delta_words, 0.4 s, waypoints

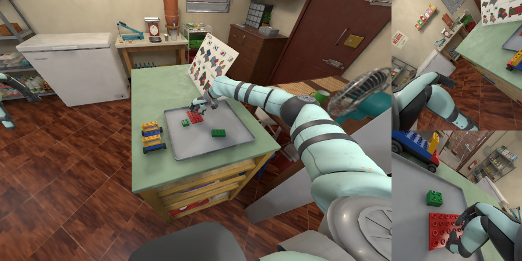R 25 454 527, 0 100 0, -92 0 38, 7, tips 15 25 91, 15 53 92, 5 36 62. L -384 205 233, 0 100 0, 28 0 -96, 81, tips 13 10 103, 18 -89 104, 3 -89 105. Base. Head -17 41. Camera 482, 3 74 67, 100 -4 0

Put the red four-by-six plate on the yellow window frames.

R left 1 down 18 tipaway 0 close 1t500500500i499500501m500500500 L right 0 tipaway 0 B500500500
